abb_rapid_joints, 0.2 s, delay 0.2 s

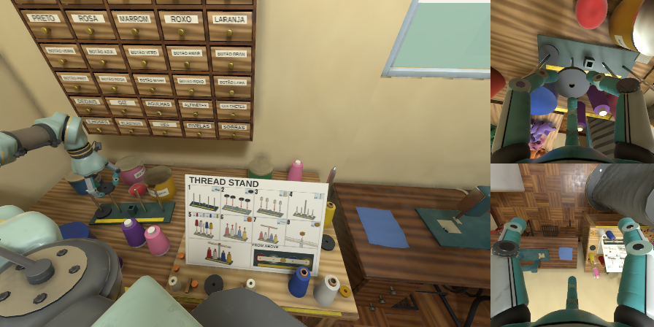R joints 155 56 -114 102 -110 149 76, 336 -336 1405, 0 0 -100, 0 100 0, 142, tips 0 -82 147, 71 41 147, -71 41 147. L joints 75 101 -95 72 -106 86 -70, 221 743 1004, 0 0 -100, 97 -26 0, 51, tips 0 33 146, 29 -16 146, -29 -17 146. Torso joints 489. Base. Camera 93 50 1534, 63 43 -65, 57 -82 0
T_ROB_R: MoveAbsJ [154.8,55.9,-114.2,101.9,-110.3,149.3,75.8], vmax, fine, tool0;
T_ROB_R: g_MoveTo 142.1;
T_ROB_R: Set_thumb [0.0,-81.8,146.7];
T_ROB_R: Set_index [70.7,40.8,146.7];
T_ROB_R: Set_middle [-70.7,40.8,146.7];
T_ROB_L: MoveAbsJ [74.8,100.7,-94.5,72.0,-106.0,85.6,-69.8], vmax, fine, tool0;
T_ROB_L: g_MoveTo 50.5;
T_ROB_L: Set_thumb [0.0,33.4,146.0];
T_ROB_L: Set_index [29.1,-16.2,146.3];
T_ROB_L: Set_middle [-28.7,-16.7,146.4];
Set_torso [488.8];
Set_base [0.0,0.0,0.0];

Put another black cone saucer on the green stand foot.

T_ROB_R: Set_middle [-70.7,40.8,146.8];
T_ROB_L: MoveAbsJ [74.6,100.3,-96.1,71.7,-104.5,83.4,-69.2], vmax, fine, tool0;
T_ROB_L: g_MoveTo 35.7;
T_ROB_L: Set_thumb [0.0,27.9,144.8];
T_ROB_L: Set_index [21.5,-11.5,144.1];
T_ROB_L: Set_middle [-20.7,-12.4,143.9];
Set_base [-0.1,0.1,0.0];
